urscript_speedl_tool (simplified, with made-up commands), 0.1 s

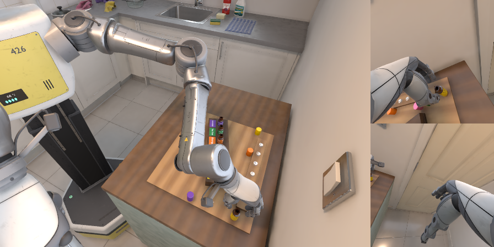R -189 373 79, 0 100 0, 64 0 -77, 104, tips 9 -10 133, 25 112 135, 7 113 135, -11 113 131. L 164 603 211, -1 100 0, -98 -1 22, 40, tips 14 -23 134, 26 -79 136, 6 -78 135, -11 -44 71. Base. Camera 699, 0 73 68, 100 0 0

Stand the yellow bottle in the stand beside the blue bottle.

right: speedl(in_tool([0.000, 0.000, 0.000, 0.00, 0.00, 0.00]), a=5)
right: rq_move(0)
right: set_thumb([0.000, 0.000, 0.000])
right: set_index([0.000, 0.000, 0.000])
right: set_middle([0.000, 0.000, 0.000])
right: set_ring([0.000, 0.000, 0.000])
left: speedl(in_tool([-0.002, 0.004, 0.063, 0.04, -0.01, 0.00]), a=5)
left: rq_move(181)
left: set_thumb([0.005, -0.015, 0.000])
left: set_index([0.000, 0.017, 0.000])
left: set_middle([0.000, 0.015, 0.000])
left: set_ring([0.000, 0.000, 0.000])
set_base([0.000, 0.000, 0.00])
